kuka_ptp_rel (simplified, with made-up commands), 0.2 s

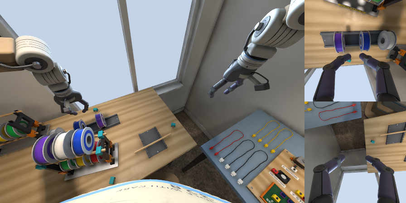R joints 137 33 -121 107 -72 26 53, 417 -270 1107, 17 0 -99, -28 96 -5, 52, tips 0 -34 146, 0 34 147. L joints 118 45 -124 104 -77 7 86, 398 388 975, 5 15 -99, -51 85 10, 20, tips 0 18 146, 0 -18 146. Torso joints 531. Base. Camera 99 3 1398, 67 2 -74, 3 -100 0

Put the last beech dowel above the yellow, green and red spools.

R: PTP_REL {A1 0.04, A2 0.02, A3 0.02, A4 0.05, A5 -0.02, A6 0.01, A7 0.03}
R: GRIP(51.9)
L: PTP_REL {A1 -2.79, A2 -7.63, A3 2.12, A4 -0.89, A5 2.01, A6 2.72, A7 -3.50}
L: GRIP(20.4)
